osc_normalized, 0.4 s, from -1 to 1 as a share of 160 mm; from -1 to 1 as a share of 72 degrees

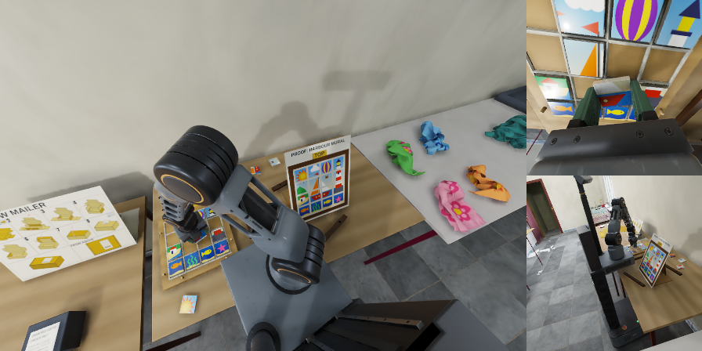R 337 245 62, 1 0 -100, 20 -98 1, 48. Base. Camera 5 131 753, 53 -29 -80, -48 -88 0

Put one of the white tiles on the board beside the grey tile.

[-0.127, -0.025, -0.047, 0.006, 0.001, -0.193, 0.08, 0.000, 0.000, 0.000]
